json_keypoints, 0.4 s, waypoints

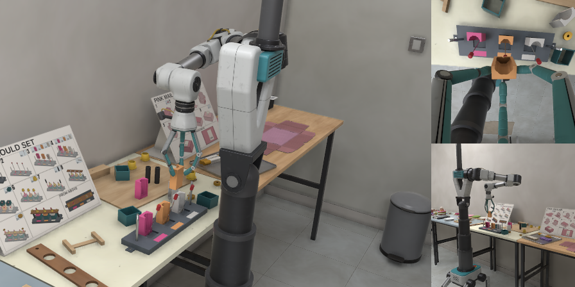R 244 -151 1019, -1 0 -100, -55 -84 0, 37, tips 0 -28 199, 26 16 199, -14 8 196. Base. Camera -386 1265 1705, 32 -88 -35, -92 -38 9
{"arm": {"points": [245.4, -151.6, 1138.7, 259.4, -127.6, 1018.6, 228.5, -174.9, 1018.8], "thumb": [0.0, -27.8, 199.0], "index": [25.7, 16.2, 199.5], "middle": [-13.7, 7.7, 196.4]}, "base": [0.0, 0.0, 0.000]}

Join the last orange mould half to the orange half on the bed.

{"arm": {"points": [218.5, -151.6, 1011.5, 227.9, -135.5, 891.2, 202.7, -168.1, 892.0], "thumb": [0.0, -18.4, 197.1], "index": [14.8, 3.5, 196.0], "middle": [-13.2, 7.4, 196.5]}, "base": [0.0, 0.1, 0.000]}
